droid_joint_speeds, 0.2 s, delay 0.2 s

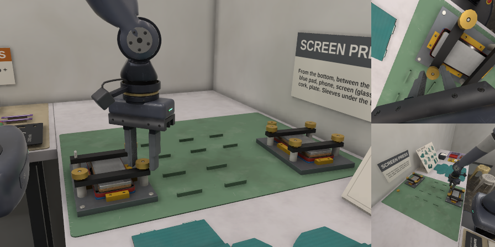R joints 14 32 114 0 34 120, 381 -82 61, 0 0 -100, -72 69 0, 34. Torso joints 523. Base. Camera 236 -635 320, 37 88 -31, 92 -38 1

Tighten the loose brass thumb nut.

[0.00, -0.01, 0.00, 0.00, 0.00, -2.24, 0.69, 0.000, 0.000, 0.000, 0.00]
